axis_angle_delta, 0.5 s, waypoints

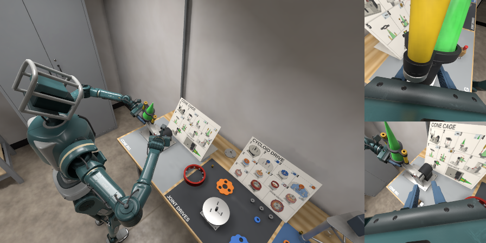R 456 -242 298, 57 58 -58, 71 -70 -1, 32. L 551 79 163, 28 -75 -60, -96 -26 -13, 60. Base. Camera 34 -837 1088, 52 53 -67, 75 -66 5

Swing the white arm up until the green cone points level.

right position: -0.2 0.0 0.1; rotation: 0.31 -0.95 0.08 0.1
left position: -0.2 -7.0 7.6; rotation: 1.00 -0.03 -0.01 32.0; gripper: 5.0
base: 0.0 0.0 0.0
